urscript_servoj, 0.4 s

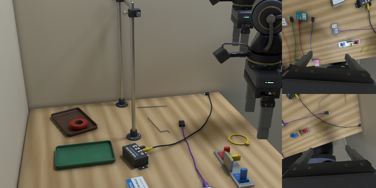R joints -12 10 10 87 -20 91 23, 407 -180 277, 0 0 -100, 0 -100 0, 110. L joints -9 14 2 85 -20 86 13, 444 232 244, 0 0 -100, 0 -100 0, 110. Torso joints 407. Base. Camera 645 942 614, 5 -91 -41, -100 -6 -1
servoj([-0.2146, 0.1796, 0.1743, 1.5108, -0.3542, 1.5900, 0.4060]) # right
rq_move(0) # right
servoj([-0.1558, 0.2377, 0.0333, 1.4787, -0.3525, 1.4978, 0.2273]) # left
rq_move(0) # left
set_torso([0.407])
set_base([0.000, 0.000, 0.0000])

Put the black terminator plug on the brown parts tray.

servoj([-0.2148, 0.1806, 0.1744, 1.5086, -0.3540, 1.5923, 0.4059]) # right
servoj([-0.1558, 0.2385, 0.0335, 1.4768, -0.3522, 1.4999, 0.2270]) # left
set_base([0.000, -0.003, 0.0206])
